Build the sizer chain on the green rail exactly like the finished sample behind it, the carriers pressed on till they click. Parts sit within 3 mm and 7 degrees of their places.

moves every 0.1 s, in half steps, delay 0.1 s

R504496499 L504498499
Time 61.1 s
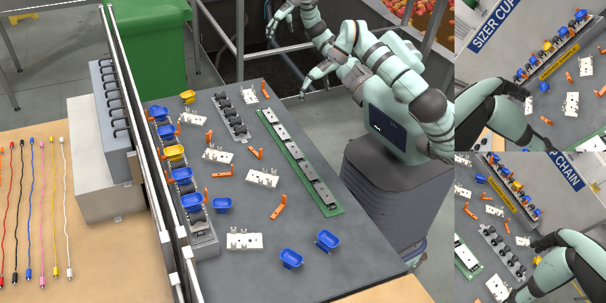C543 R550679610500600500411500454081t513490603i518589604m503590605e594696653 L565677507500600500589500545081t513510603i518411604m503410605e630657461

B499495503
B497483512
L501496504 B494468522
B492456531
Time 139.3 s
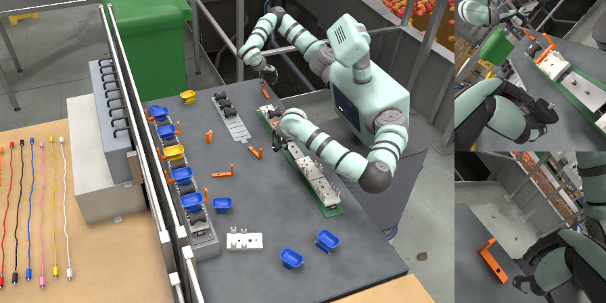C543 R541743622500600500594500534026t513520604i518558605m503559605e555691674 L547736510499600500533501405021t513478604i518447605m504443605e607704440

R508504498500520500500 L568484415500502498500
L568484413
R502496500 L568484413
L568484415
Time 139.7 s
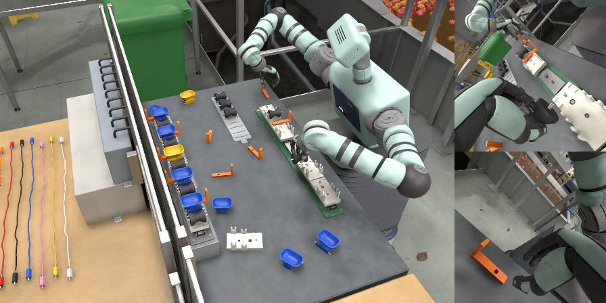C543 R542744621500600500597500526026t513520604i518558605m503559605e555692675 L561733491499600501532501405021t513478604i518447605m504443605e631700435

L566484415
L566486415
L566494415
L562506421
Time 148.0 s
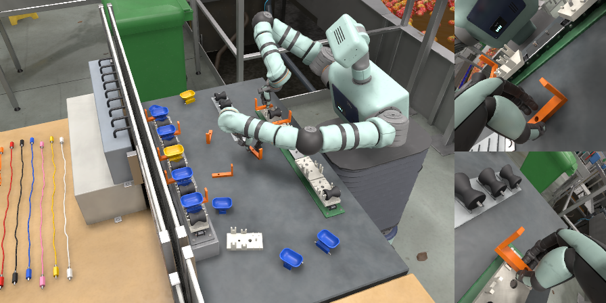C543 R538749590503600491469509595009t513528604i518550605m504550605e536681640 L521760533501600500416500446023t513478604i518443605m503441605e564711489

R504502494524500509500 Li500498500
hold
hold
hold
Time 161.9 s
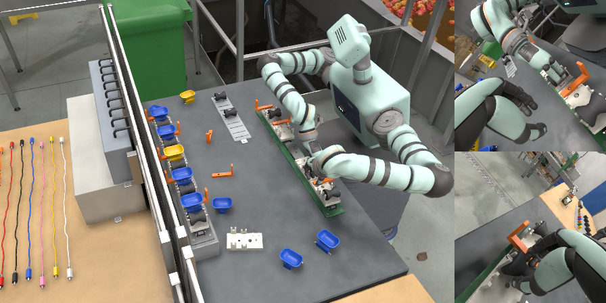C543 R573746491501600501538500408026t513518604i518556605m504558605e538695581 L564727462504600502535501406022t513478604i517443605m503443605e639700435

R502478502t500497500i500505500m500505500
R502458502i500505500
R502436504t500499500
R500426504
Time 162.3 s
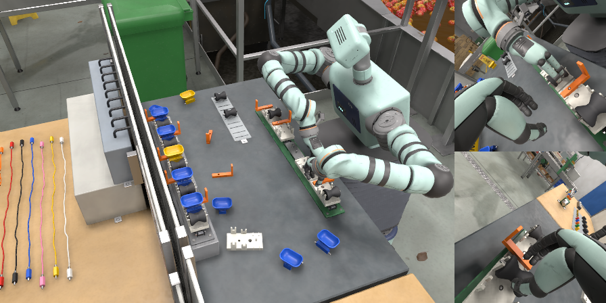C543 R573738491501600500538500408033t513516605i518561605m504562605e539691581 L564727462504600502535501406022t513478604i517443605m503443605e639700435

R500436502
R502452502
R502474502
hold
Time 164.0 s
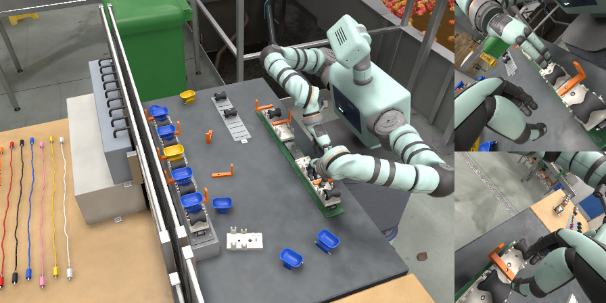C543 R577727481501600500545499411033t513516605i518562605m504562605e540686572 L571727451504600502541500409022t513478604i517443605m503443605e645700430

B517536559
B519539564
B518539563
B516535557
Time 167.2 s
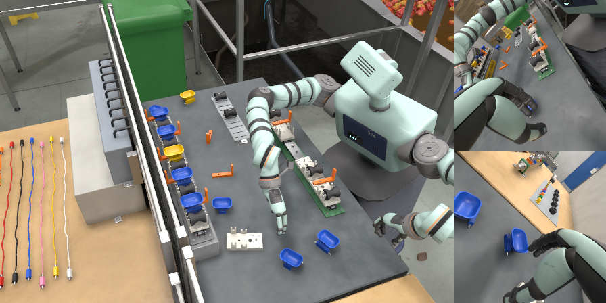C543 R528740431501600501517500401069t513498605i518580605m504580605e526698527 L606727408503600503564501423022t513478604i517443605m503443605e685699407

R404512494499522502500
R408512493499520502500
R425510495497516501500
R448506496497512501500
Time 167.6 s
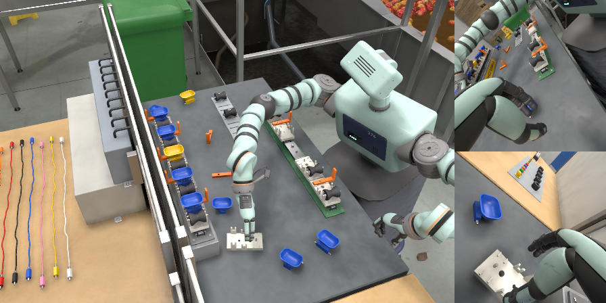C543 R507744429501600500501500400069t513498605i518580605m504580605e528703523 L606727408503600503564501423022t513478604i517443605m503443605e685699407

R475502499
R494498504
R502496505
hold
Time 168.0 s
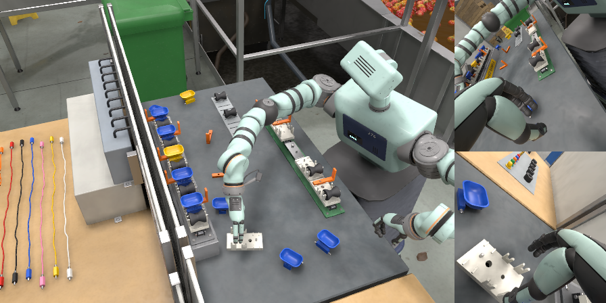C543 R504744429500600500499500400069t513498605i518580605m504580605e530704521 L606727408503600503564501423022t513478604i517443605m503443605e685699407

hold
hold
R505496504
hold
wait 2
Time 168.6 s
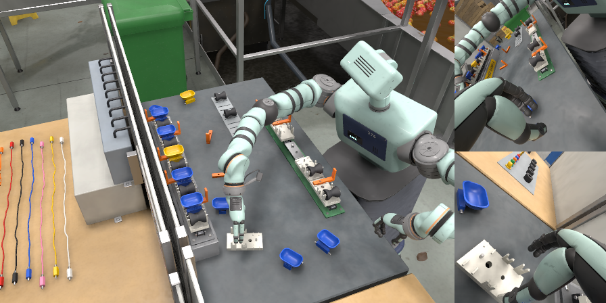C543 R505744429500600500499500400069t513498605i518580605m504580605e530704521 L606727408503600503564501423022t513478604i517443605m503443605e685699407

R521510506500502500500
R536526507
R525552507500500500500
R509572505
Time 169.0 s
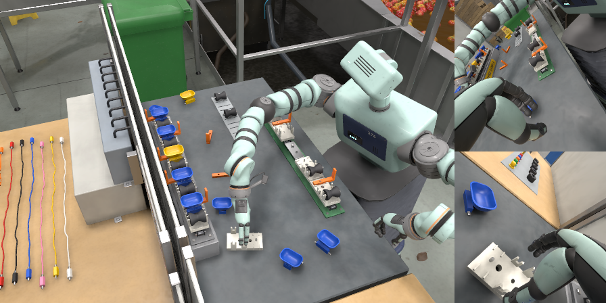C543 R510753429500600500499500400069t513498605i518580605m504580605e527706524 L606727408503600503564501423022t513478604i517443605m503443605e685699407

R503556503
R503526503
R502506505
R502498505
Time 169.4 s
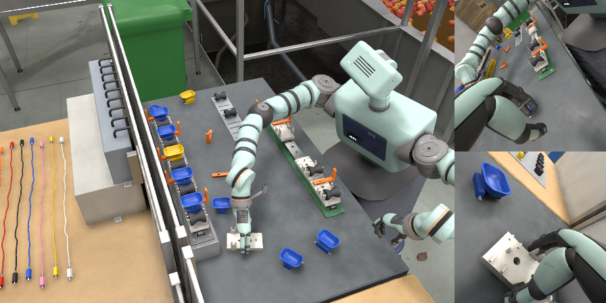C543 R510759429500600500499500400069t513498605i518580605m504580605e526710524 L606727408503600503564501423022t513478604i517443605m503443605e685699407

hold
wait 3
R500496504
hold
hold
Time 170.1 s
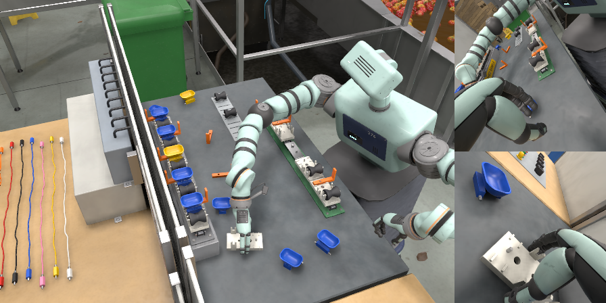C543 R509759429500600500499500400069t513498605i518580605m504580605e526710524 L606727408503600503564501423022t513478604i517443605m503443605e685699407

R501496503t500502500i500496500m500497500 L489502511500514500500t500504500i500497500m500496500
Rt500504500i500494500m500495500 L476508519499530502500t500510500i500491500m500490500
Rt500504500i500494500m500495500 L464514523497544501500t500515500i500486500m500486500
Rt500504500i500494500m500495500 L458518527497554501500t500514500i500487500m500487500
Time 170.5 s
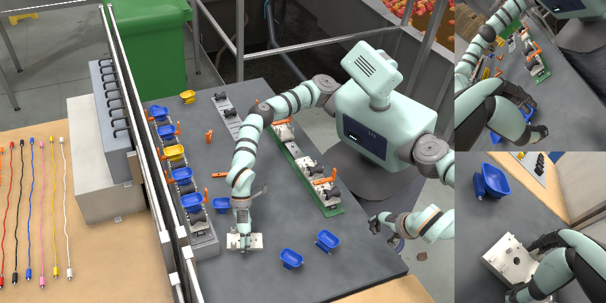C543 R509759429500600500499500400060t513502605i518574605m504575605e527710523 L600730412503600502542500409044t513489604i517432605m503432605e677703404

Rt500504500i500494500m500495500 L454518532499556502500
Rt500504500i500494500m500495500 L454518532499556502500
Rt500504500i500498500m500495500 L456518533499558502500
Rt500499500i500501500m500495500 L456518533499558502500i500499500
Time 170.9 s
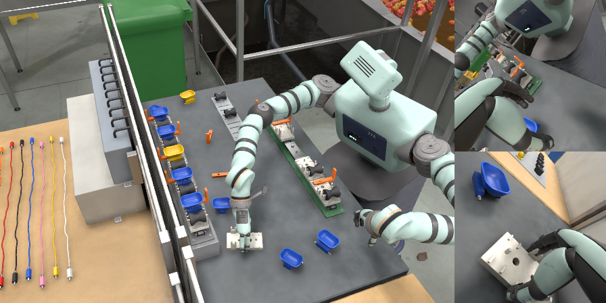C543 R509759429500600500499500400054t513504605i518570605m504570605e527710523 L591734417503600501504501400056t513495604i517427605m503426605e658707401

Rt500507500i500495500m500498500 L456518531499556502500
Rt501522498i500486499m500495499 L456518531499556502500
Rt502536493i499478496m500490498 L455518530499556502500
Rt502538492i499476495m500488497 L455518530499556504500
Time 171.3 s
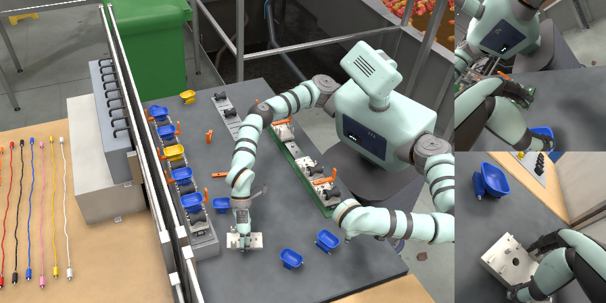C543 R509759429500600500499500400051t513506605i518569605m504569605e527710523 L581739423502600500462501408057t513496604i518426605m503426605e639705404

Rt503538491i499474494m500486497 L456518531500558504500
L459516529501556503500
Rt503538490 L467512524499544502500
R503492503 L476508519499532502500
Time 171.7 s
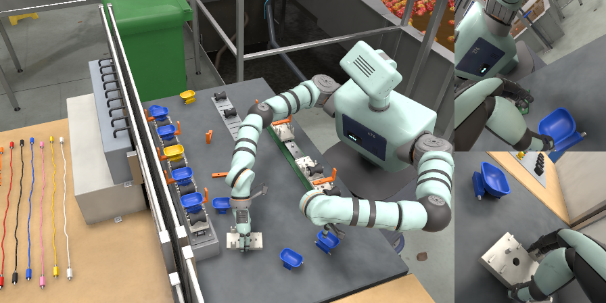C543 R509759429500600500499500400050t513506605i517568605m503569605e527710523 L571743429501600500429500430057t513496604i518426605m503426605e624701410

R504470506500498500500 L488504510499516502500
R508446514500496500500
R521436536500484500500
R533438561500468500500 L503496503500500500500
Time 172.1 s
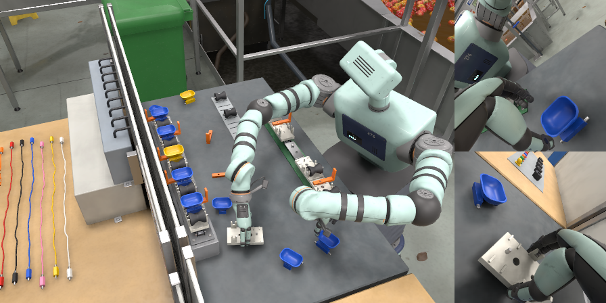C543 R511750432500600500505500400050t513506605i517568605m503569605e525705527 L570744429500600500424500435057t513496604i518426605m503426605e622700412

R539454579500458500500
R544474589500452500500
R547486592501448498500
R548492593501448498500
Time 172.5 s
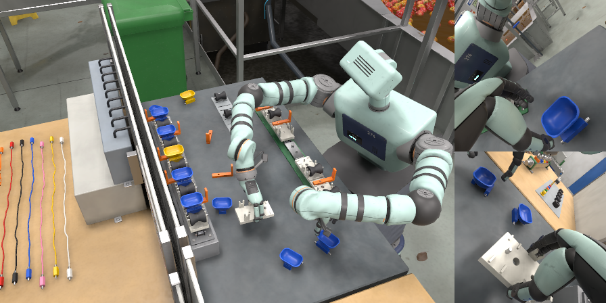C543 R521744453499600499543500410050t513506605i517568605m503569605e517701544 L569744430500600500424500435057t513496604i518426605m503426605e622700412

R548494593501448498500
R548492593503448499500
R548492593503448499500
R550494594503448499500
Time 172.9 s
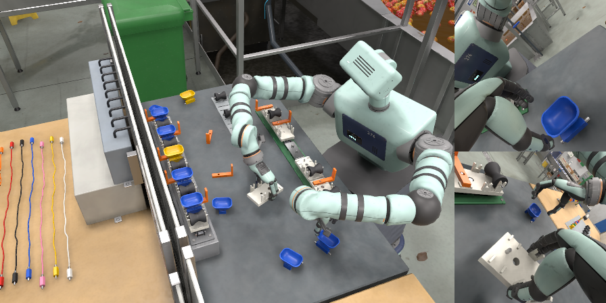C543 R530743470499600499570500429050t513506605i517568605m503569605e514701558 L569744430500600500424500435057t513496604i518426605m503426605e622700412

R548494593503448499500
R548494593503448499500
R549492591501448498500
R549492591501448498500
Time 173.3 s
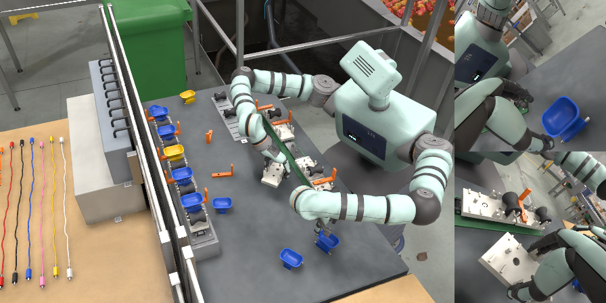C543 R542742493499600499594500465050t513506605i517568605m503569605e513701570 L569744430500600500424500435057t513496604i518426605m503426605e622700412

R549494591503448499500
R549494591503448499500 L504498501
R549492591503448499500e506488534
R549494591503450499500e508484535
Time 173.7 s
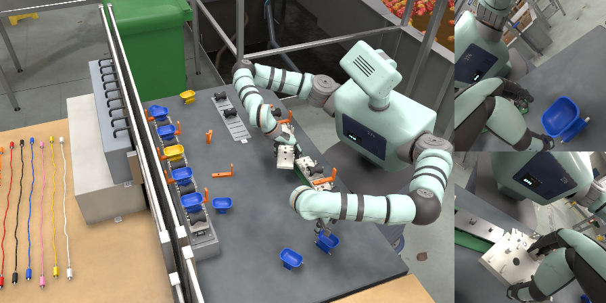C543 R551741510499600499600501498050t513507605i517568605m503569605e515698579 L569744430500600500424500435057t513496604i518426605m503426605e622700412

R549502591503450499500
R545512585503452499500
R530526556503468499500
R515534527503484499500
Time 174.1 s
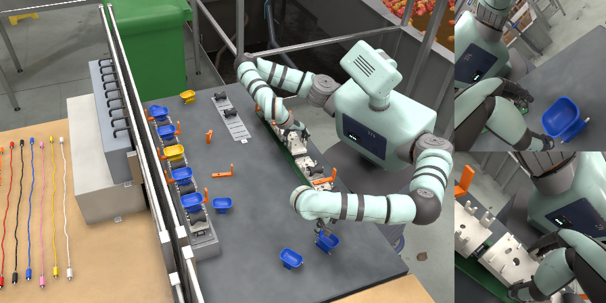C543 R560745527500600500595500531050t513507605i517568605m503569605e516698586 L570744430500600500424500435057t513496604i518426605m503426605e622700412

R507524509
R504506501500498500500
hold
hold
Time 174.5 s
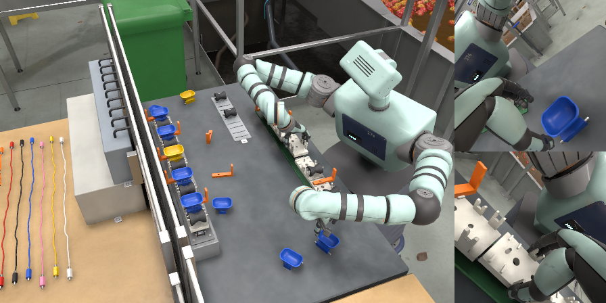C543 R560748528500600500595500533050t513507605i517568605m503569605e516699585 L569744430500600500424500435057t513496604i518426605m503426605e622700412

hold
hold
R501498498 L504498501
hold
hold
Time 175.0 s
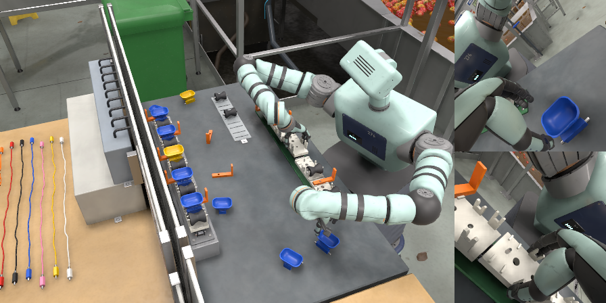C543 R560748527500600500595500532050t513507605i517568605m503569605e516699585 L570744430500600500424500435057t513496604i518426605m503426605e622700412

hold
R504500500
R506504500501500498500
R506508500
R504510501
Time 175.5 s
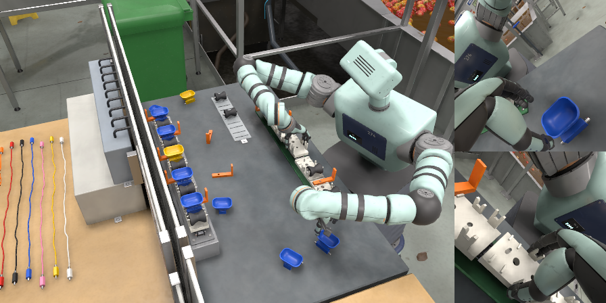C543 R560749527501600500595499532050t513507605i517568605m503569605e515700585 L570744430500600500424500435057t513496604i518426605m503426605e622700412

R502510501
R502510501
hold
hold
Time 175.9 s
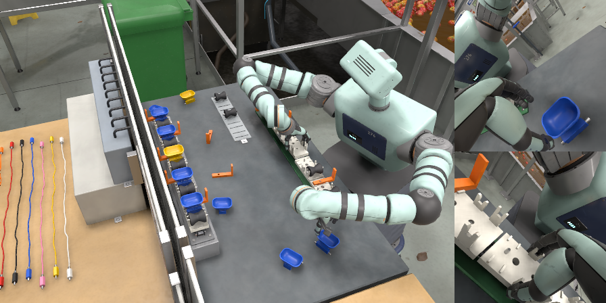C543 R561751528501600500595499532050t513506604i518568605m504569605e515701585 L570744430500600500424500435057t513496604i518426605m503426605e622700412

hold
hold
R503510499506500502500t503546485i499469491m500483496
R503516499511500504500t503548483i499468490
